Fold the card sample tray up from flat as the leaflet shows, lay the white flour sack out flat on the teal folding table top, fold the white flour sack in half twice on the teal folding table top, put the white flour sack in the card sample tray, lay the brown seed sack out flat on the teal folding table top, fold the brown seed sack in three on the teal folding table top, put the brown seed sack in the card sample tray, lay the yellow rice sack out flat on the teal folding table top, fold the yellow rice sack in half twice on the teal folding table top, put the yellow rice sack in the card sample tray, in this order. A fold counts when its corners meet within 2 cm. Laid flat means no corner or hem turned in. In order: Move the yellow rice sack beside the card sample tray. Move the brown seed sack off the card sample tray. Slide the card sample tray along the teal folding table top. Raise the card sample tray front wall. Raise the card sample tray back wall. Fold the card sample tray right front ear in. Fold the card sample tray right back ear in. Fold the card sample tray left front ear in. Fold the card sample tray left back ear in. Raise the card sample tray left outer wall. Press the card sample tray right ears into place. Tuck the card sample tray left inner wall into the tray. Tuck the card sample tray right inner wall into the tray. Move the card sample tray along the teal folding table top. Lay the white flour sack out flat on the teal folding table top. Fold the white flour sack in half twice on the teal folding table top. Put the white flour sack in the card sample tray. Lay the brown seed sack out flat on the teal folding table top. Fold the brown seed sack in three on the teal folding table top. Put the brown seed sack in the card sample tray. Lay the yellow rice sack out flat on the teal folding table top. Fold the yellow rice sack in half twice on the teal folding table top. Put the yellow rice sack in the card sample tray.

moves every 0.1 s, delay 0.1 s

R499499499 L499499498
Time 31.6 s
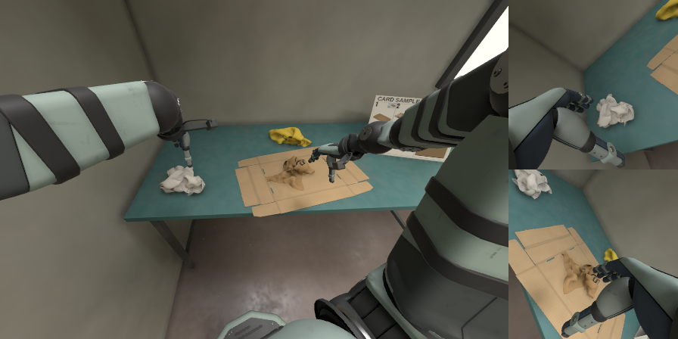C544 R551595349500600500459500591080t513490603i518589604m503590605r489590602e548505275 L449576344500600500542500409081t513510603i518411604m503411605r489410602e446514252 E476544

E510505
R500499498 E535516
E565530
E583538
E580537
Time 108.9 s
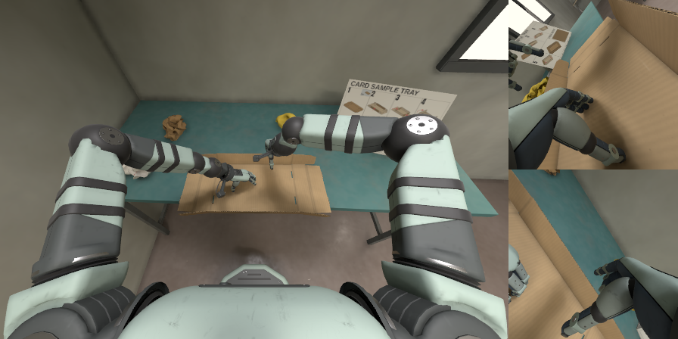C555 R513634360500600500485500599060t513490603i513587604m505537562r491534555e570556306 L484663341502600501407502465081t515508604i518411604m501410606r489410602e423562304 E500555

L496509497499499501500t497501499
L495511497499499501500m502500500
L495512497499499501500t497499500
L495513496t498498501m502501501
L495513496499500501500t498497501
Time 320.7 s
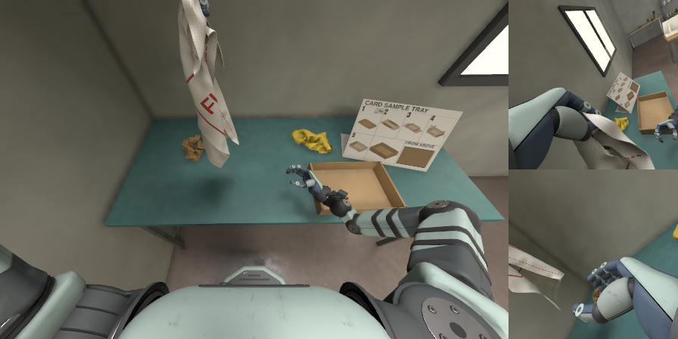C555 R532629333403476498498500600040t513513604i518565605m503566605r489566602e606594281 L475519340539592496424530442000t511463603i518460605m503462605r490462603e418510265 E500555

L500499498515526501500
L499500499512528501500
L499500500512528501500
L499499500512528501500
L500499498510524501500
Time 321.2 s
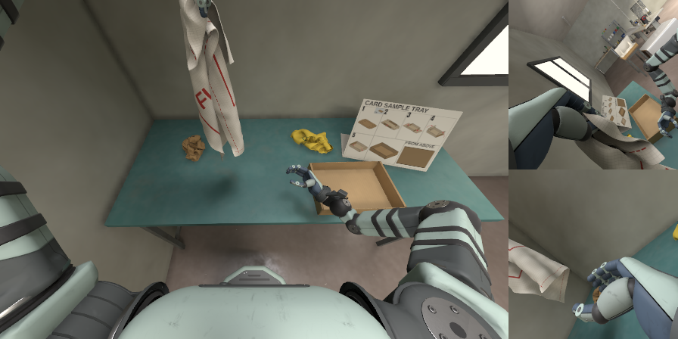C555 R532629333403476498498500600040t513513604i518565605m503566605r489566602e606594281 L475519340538593505408538494000t511463603i518460605m503462606r490462603e418522281 E500555

L500500497505513500500
hold
L499499495
hold
hold
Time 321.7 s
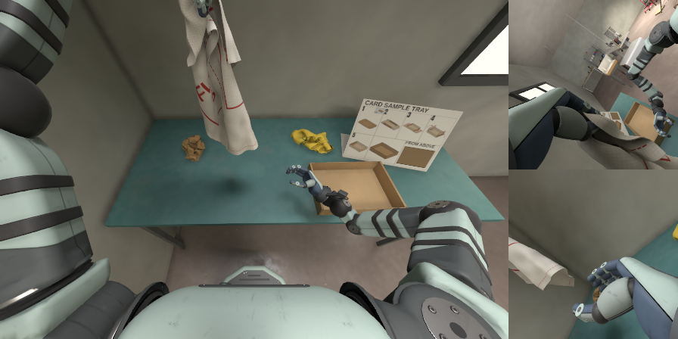C555 R532628333403476498498500600040t513513604i518565605m503566605r489566602e606594281 L475519340538592504409537518000t511463603i518460605m503461606r490462603e423528289 E500555

hold
hold
hold
hold
hold
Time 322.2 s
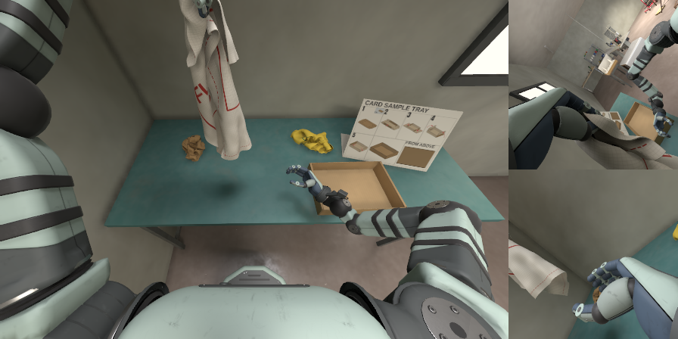C555 R532629333403476498498500600040t513513604i518565605m503566605r489566602e606594280 L475519340538592504409537518000t511463603i518460605m503461606r490462603e423528289 E500555

hold
hold
hold
hold
hold
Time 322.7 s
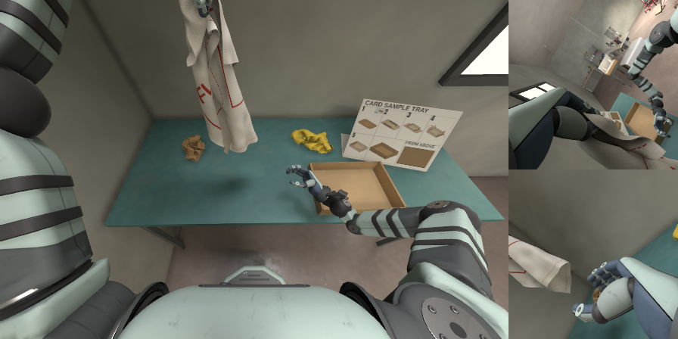C555 R532629333403476498498500600040t513513604i518565605m503566605r489566602e606594281 L475519340538592504409537518000t511463603i518460605m503461606r490462603e423528289 E500555

hold
hold
hold
hold
hold
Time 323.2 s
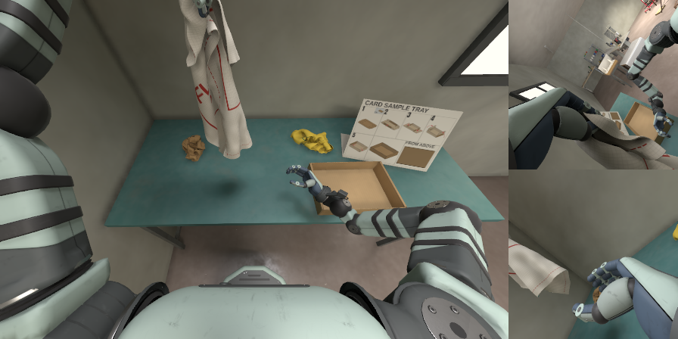C555 R532629333403476498498500600040t513513604i518565605m503566605r489566602e606594281 L475519340538592504409537518000t511463603i518460605m503461606r490462603e423528289 E500555

hold
hold
hold
hold
hold
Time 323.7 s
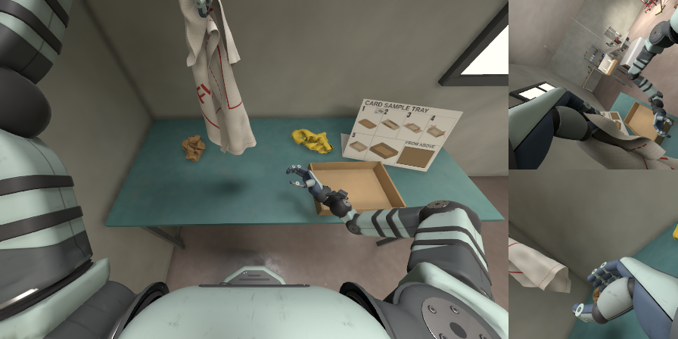C555 R532629333403476498498500600040t513513604i518565605m503566605r489566602e606594281 L475519340538592504409537518000t511463603i518460605m503461606r490462603e423528289 E500555

hold
hold
hold
hold
hold
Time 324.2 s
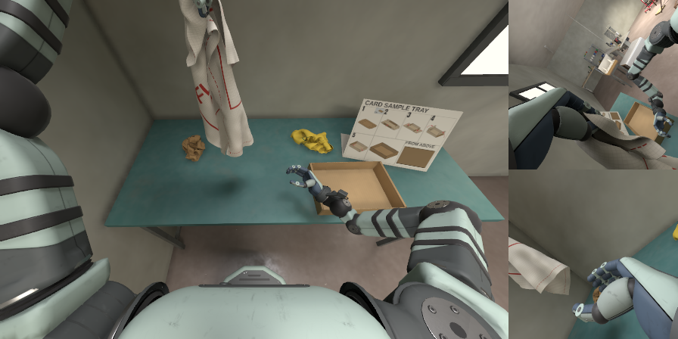C555 R532629333403476498498500600040t513513604i518565605m503566605r489566602e606594281 L475519340538592504409537518000t511463603i518460605m503461606r490462603e423528289 E500555

hold
hold
hold
hold
hold
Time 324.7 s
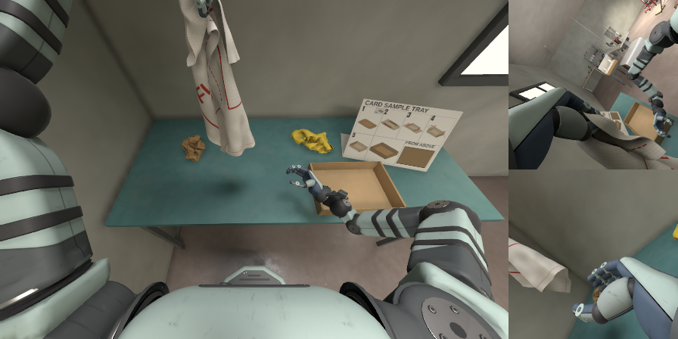C555 R532629333403476498498500600040t513513604i518565605m503566605r489566602e606594281 L475519340538592504409537518000t511463603i518460605m503461606r490462603e423528289 E500555

hold
hold
hold
hold
hold
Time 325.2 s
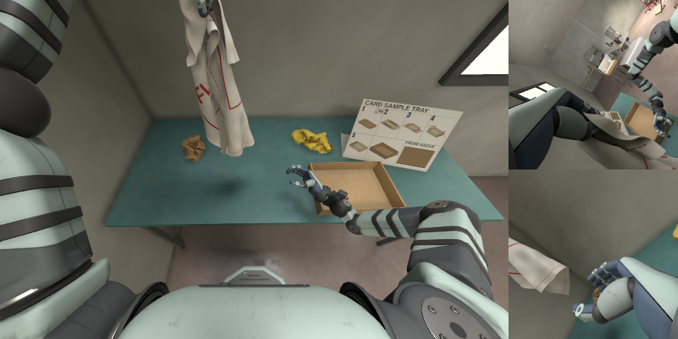C555 R532629333403476498498500600040t513513604i518565605m503566605r489566602e606594281 L475519340538592504409537518000t511463603i518460605m503461606r490462603e423528289 E500555

hold
hold
hold
hold
hold
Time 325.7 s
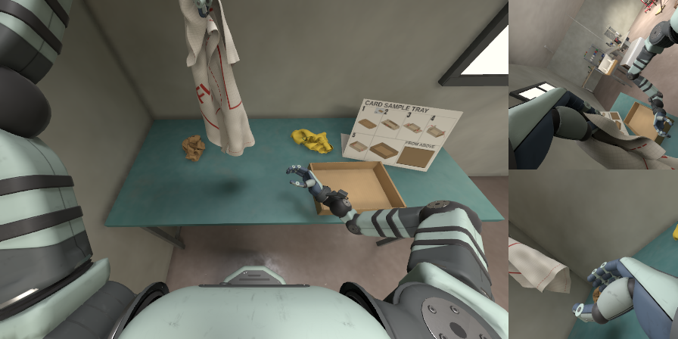C555 R532629333403476498498500600040t513513604i518565605m503566605r489566602e606594281 L475519340538592504409537518000t511463603i518460605m503461606r490462603e423528289 E500555

hold
hold
hold
hold
hold
hold
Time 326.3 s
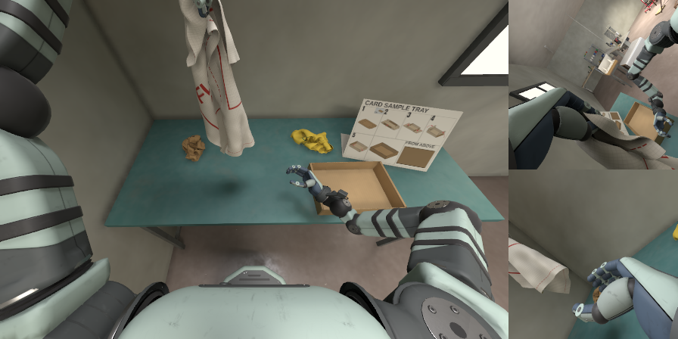C555 R532629333403476498498500600040t513513604i518565605m503566605r489566602e606594281 L475519340538592504409537518000t511463603i518460605m503461606r490462603e423528289 E500555

hold
hold
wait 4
R478504502500504502500t500501500i500499500m500499500r500499500
R457509505500509503500t500504500i500496500m500496500r500496500e477529510
R449511505500511503500t500511499i500494500e470537509
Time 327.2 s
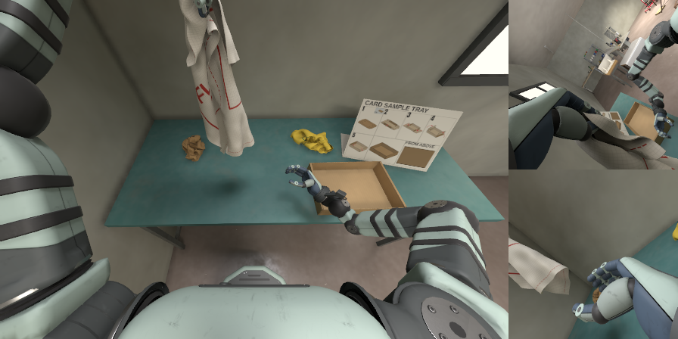C555 R528629334403475500500500600040t513513604i518565605m503566605r489566602e603596282 L475519340538592504409537518000t511463603i518460605m503461606r490462603e423528290 E500555

R450511505501511503500t500501500i500500501m500499500r500499500e466537507
R450511505501510503500t500501500i500499500m500499500r500499500e461538505
R451511505500510503500t500498501i500501500m500499500e456536504
R451511505500510503500
R454510505500510503500
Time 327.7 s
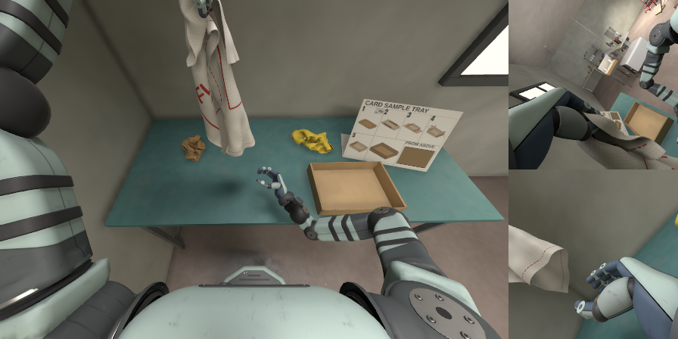C555 R501636338407469518520499598032t513518604i518561605m503562605r489563602e585616285 L475519340538592504409537518000t511463603i518460605m503461606r490462603e423528289 E500555

R472506503500507502500
R491501500
hold
hold
hold
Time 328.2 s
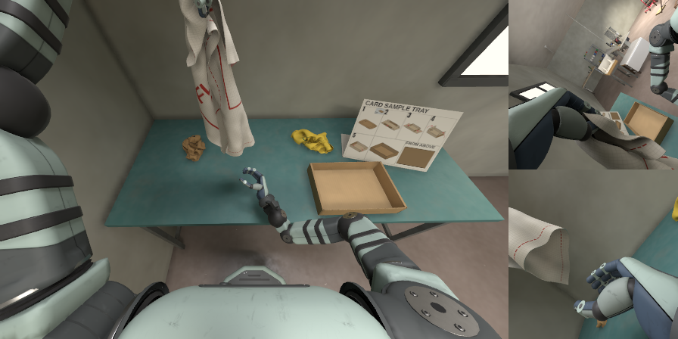C555 R489639340410466528529500596032t513517605i518562605m503562605r489562602e571624285 L475519340538592504409537518000t511462603i518460605m503461606r490462603e423528289 E500555

hold
hold
hold
hold
hold
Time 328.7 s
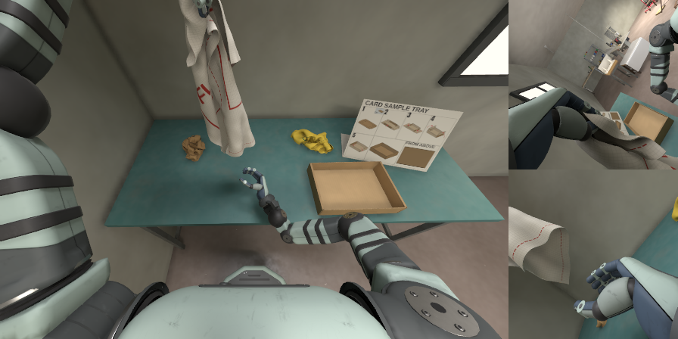C555 R489639340410466527529500596032t513517605i518562605m503562605r489562602e571624285 L475519340538592504409537518000t511462603i518460605m503461606r490462603e423528289 E500555

hold
hold
hold
hold
hold
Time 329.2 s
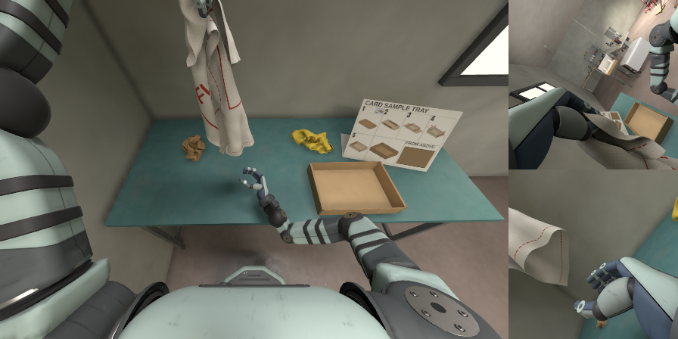C555 R489639340410466527529500596032t513517605i518562605m503562605r489562602e571624285 L475519340538592504409537518000t511462603i518460605m503461606r490462603e423528289 E500555

hold
hold
hold
hold
hold
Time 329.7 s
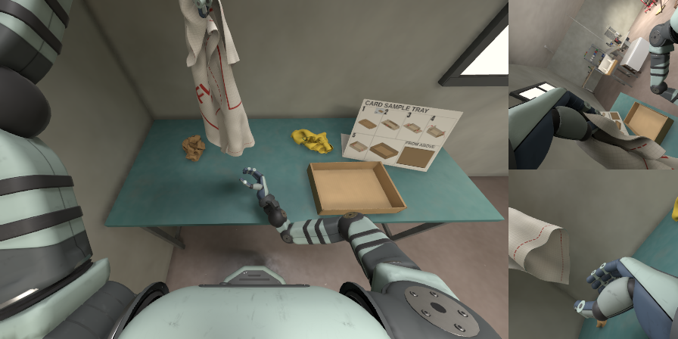C555 R489639340410466527529500596032t513517605i518562605m503562605r489562602e571624285 L475519340538592504409537518000t511462603i518460605m503461606r490462603e423528289 E500555

hold
hold
hold
hold
hold
hold
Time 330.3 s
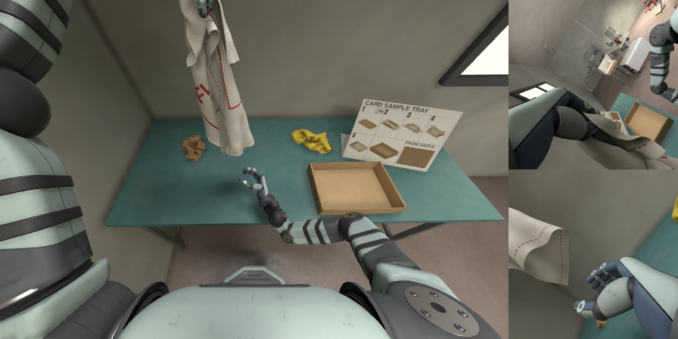C555 R489639340410466527529500596032t513517605i518562605m503562605r489562602e571624285 L475519340538592504409537518000t511462603i518460605m503461606r490462603e423528289 E500555

hold
R493498508494488506500
R485498518488477511500
R482498522486473513500
R481498521486472513500 L500500499
R481497521486473513500
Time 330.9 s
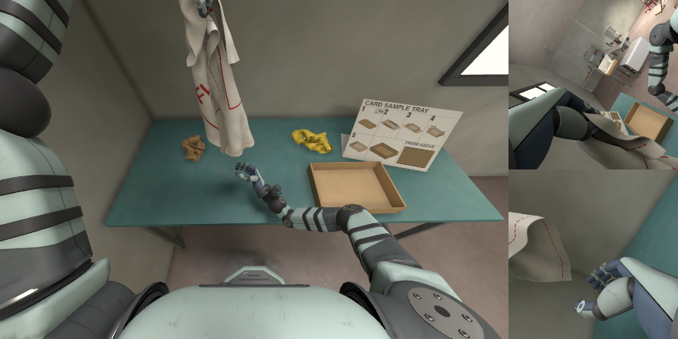C555 R482638347411454505496519598032t513517605i518562605m503562605r489562602e569620289 L475519340538592504409537518000t511462603i518460605m503461606r490462603e423528289 E500555

R481496520486474513500
R482496517488476511500e455512495
R485497515490480508500e450509493
R489498514491483507500e444499496
R492497509493487505500
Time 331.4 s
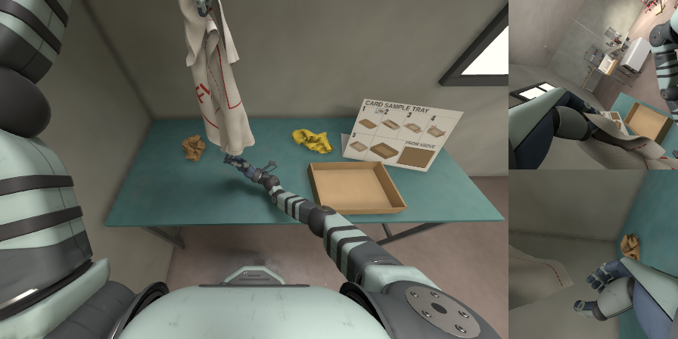C555 R473636356426436481450535579032t513517605i518562605m503562605r489562602e548623289 L475518340538592504409537518000t511462603i518460605m503461606r490462603e423528289 E500555

R494495505495492503500
R495493506497494502500e481480511
R496489503498495503500e496484512
R497483498e521499506
R498482497499499500500e530507501
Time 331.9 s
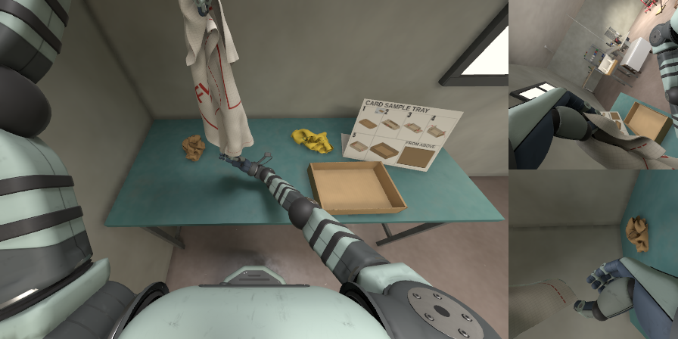C555 R470632360434428477437536568032t513517605i518562605m503562605r489562602e534616292 L475518340538592504409537518000t511462603i518460605m503461606r490462603e424528289 E500555

R499481497e523506500
R497479498e516502502
R497483498e510499503
R499492499e502498501
Re498499501
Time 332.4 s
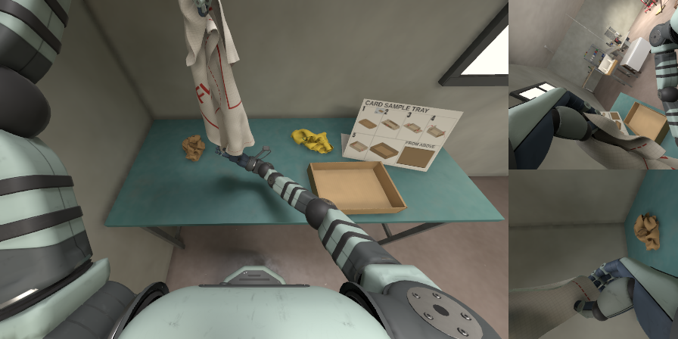C555 R468624360434429477437537568032t513517605i518562605m503562605r489562602e546618293 L475518340538592504409537518000t511462603i518460605m503461606r490462603e423528289 E500555

hold
hold
R501498498
hold
hold
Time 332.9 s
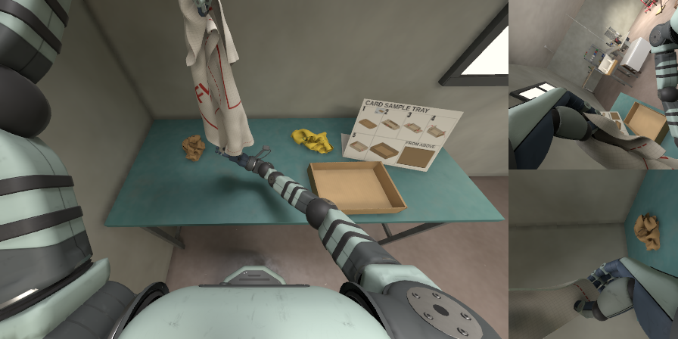C555 R468624360434429477437537568032t513517605i518562605m503562605r489562602e546618293 L475518340538592504409537518000t511462603i518460605m503461606r490462603e423528289 E500555

R501498497
hold
hold
hold
hold
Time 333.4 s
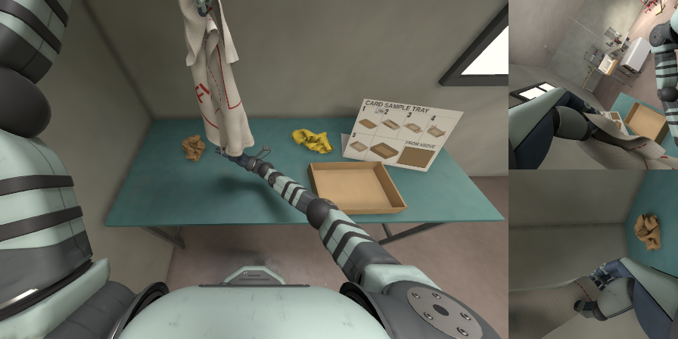C555 R468623360434429477437537568032t513517605i518562605m503562605r489562602e547619293 L475518340538592504409537518000t511462603i518460605m503461606r490462603e423528289 E500555

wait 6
Rt500504500i500497500m500497500r500497500
Rt500506500i500495500m500495500r500495500
Ri500495500m500495500
Rt500505500i500495500m500495500r500495500
Rt500505500i500495500m500495500r500495500
Rt500505500i500495500m500495500r500495500
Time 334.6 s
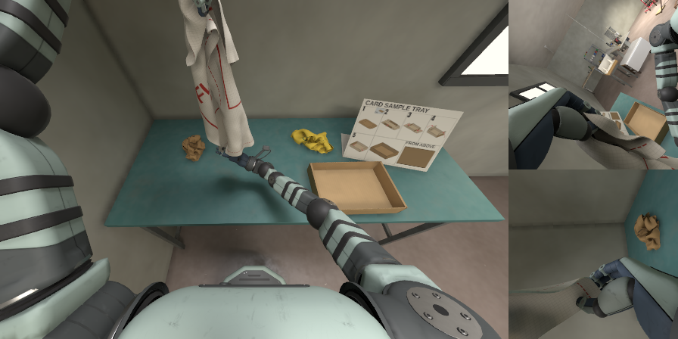C555 R468623360434429477437537568019t513524605i518556605m503555605r489556602e547619293 L475518340538592504409537518000t511462603i518460605m503461606r490462603e423528289 E500555

Rt500505500i500495500m500495500r500495500
Rt500505500i500495500m500495500r500495500
Rt500505500i500495500m500495500r500495500
Rt500505500i500494500m500495500r500495500
Rt500506500i500494500m500495500r500495500
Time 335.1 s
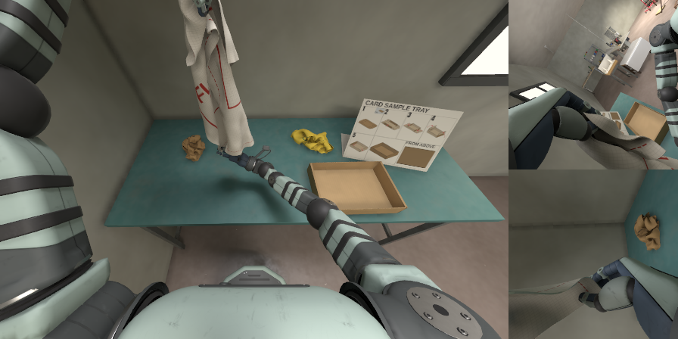C555 R468623360434429477437537568004t513531605i518548606m504548606r489548602e547619293 L475518340538592504409537518000t511462603i518460605m503461606r490462603e423528289 E500555

Rt500506500i500494500m500494500r500495500
Rt500507499i500493498m500494499r500495500
Rt500508499i500493498m500494500r500495500
Rt501520493i499489496m500494497r500495500
Rt504539481i497479490m501488493
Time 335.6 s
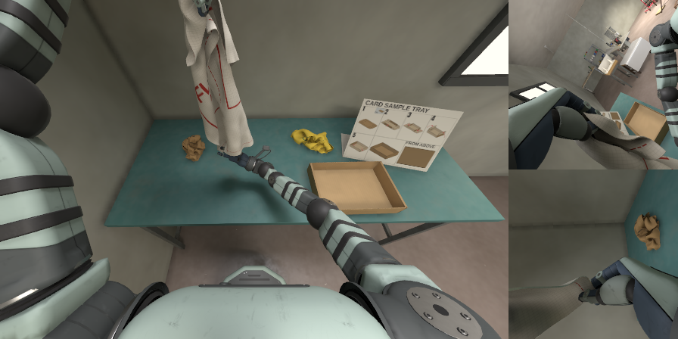C555 R468623360434429477437537568000t513532606i518543606m503543607r489541602e547619293 L475518340538592504409537518000t511462603i518460605m503461606r490462603e423528289 E500555

Rt508551466i495471482m502483489
hold
Rt508549467
hold
hold
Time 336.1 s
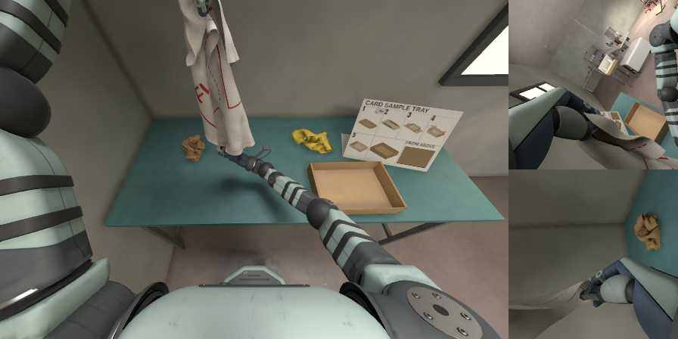C555 R468623360434429477437537568000t513535606i519544606m503541606r489538602e547619293 L475518340538592504409537518000t511462603i518460605m503461606r490462603e423528289 E500555

hold
hold
hold
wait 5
R515492495503501495500 L498507497497492500500
R528485490506503491500e554500497 L495514497494485499500
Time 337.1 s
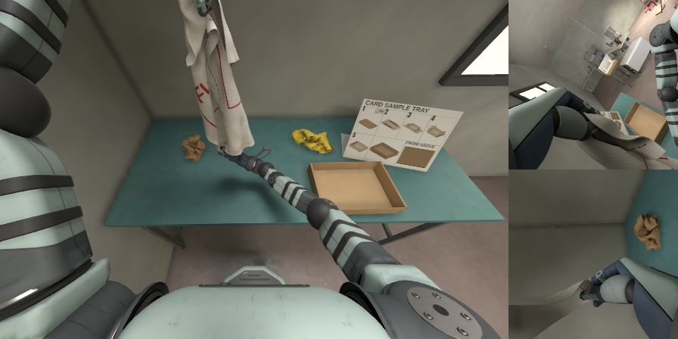C555 R468623359433429477437538568000t513535606i519544606m503541606r489538602e547619293 L475519340538592504409537516000t511462603i518460605m503461606r490462603e424528289 E500555

R535482486507504489500e560495495 L493516495492482498500
R538480484508503487500e559487494 L493518494491479498500e480476462
R542478484509504485500i495470482 L490521495490476497500e485472455
R545476483510505484500 L487524496488473497500e493474454
R548474482510505482500 L487525497487471497500
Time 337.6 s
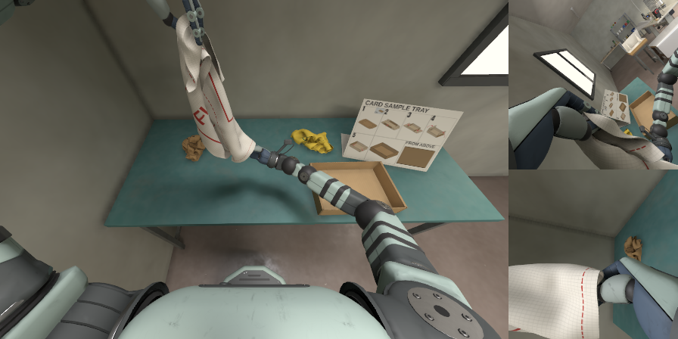C555 R488614353416452474453540578000t513535606i519544606m503540606r489538602e580614290 L470529339540591504412540474000t511462603i518460605m503462606r490462603e412517270 E500555

R542478484509504484500 L488522498490474497500
R529485489507502490500 L492516499493482499500
R517491493504501494500 L494510499495488500500
R514492496503502494500 L495509502496490499500e494500491
R515491495504502494500 L495508501497490499500t508465474e475512493
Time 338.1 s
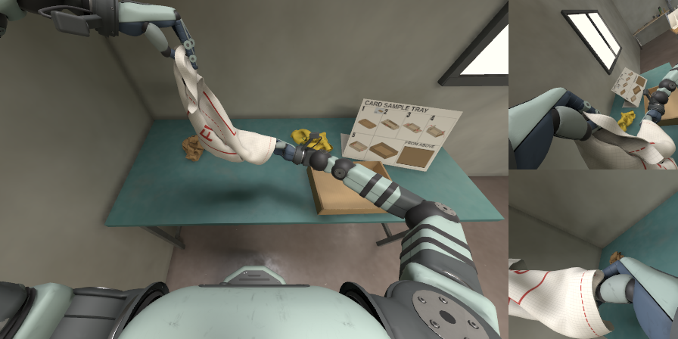C555 R505605348407475475467539586000t513535606i519544606m503540606r489538602e601600283 L465539339542590505430536438000t511462603i518460605m503462605r490462603e413508254 E500555

R515491493504501494500 L495507497497491499500e470517495
R519488491504502493500 L494509494495488499500e474517496
R531481487507504488500 L491517496491480499500e475517496
R541476484510504483500 L489525497489473498500e479516497
R540472484511505481500 L489531497488470498500e485513499
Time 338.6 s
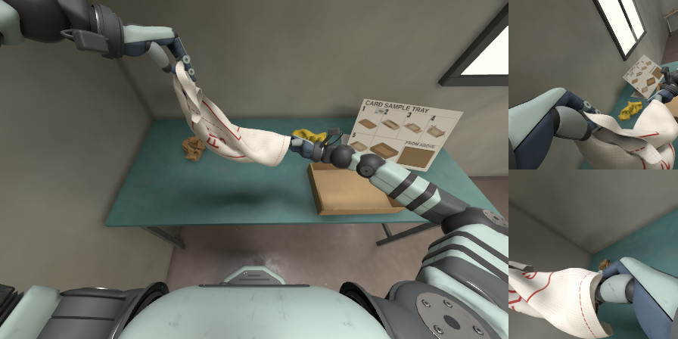C555 R518598343403494479478534591000t513535606i519544606m503540606r489538602e612590275 L462546338544590506452530418000t512462603i518459605m503462605r490462603e399516250 E500555

R532471485510504481500 L491535498488472497500e488514506
R521470489507500481500 L494539500491480495500e484522515
R512469493504496480500 L495545503494488493500e479531520
R502467497501494479500 L497550505495494491500e479536520
R495467498500494478500 L499553504496496491500e484534517
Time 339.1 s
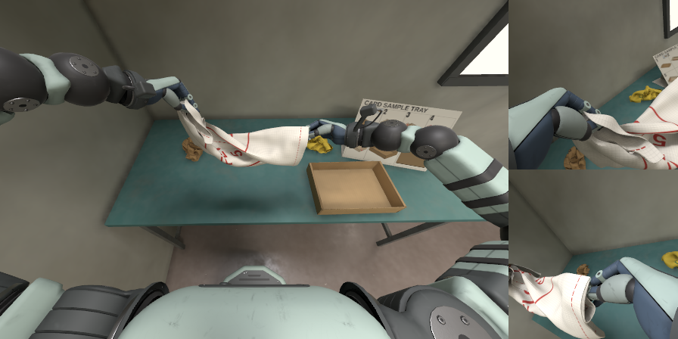C555 R531583338407531480489527596000t513535606i519544606m503540606r489538602e619574267 L459568339550586508488516402000t512462603i518459605m503462605r490462603e388528255 E500555

R491465497500494478500 L502555503497496491500
R490464496500494478500 L504554502497496490500
R490464495500493478500 L504555502497497490500
R489465496500493479500e463442519 L504556503497497490500
R488465497500494479500e458435509 L503556504497496490500
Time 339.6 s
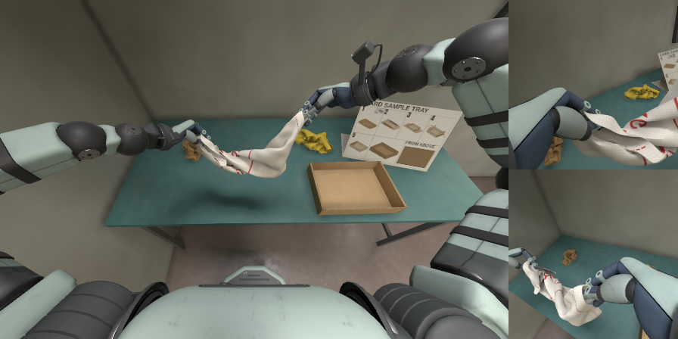C555 R527565336429564470489532594000t513535606i519544606m503540606r489538602e606554282 L461598341564577507497512401000t512462603i518459605m503462605r490462603e382544263 E500555

R490469498500495481500e459443502 L502548503498496492500
R494481497501497489500e474467500 L501527500499498495500
L501507499
L503499498
hold
